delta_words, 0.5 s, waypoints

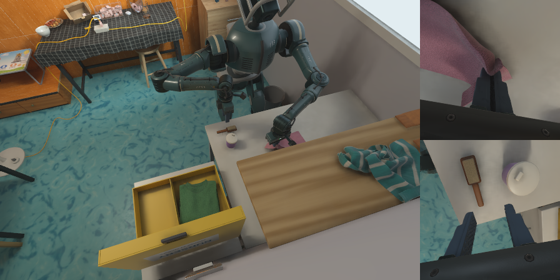R 62 810 610, 4 99 -13, 26 -14 -95, 41. L 328 908 497, 13 99 4, -93 13 -35, 3. Base. Camera 1730, -2 86 50, 100 3 0

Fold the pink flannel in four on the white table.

R right 0 tipaway 0 L right 37 up 43 away 15 tipnear 2 tipleft 6 close 2 B500500500
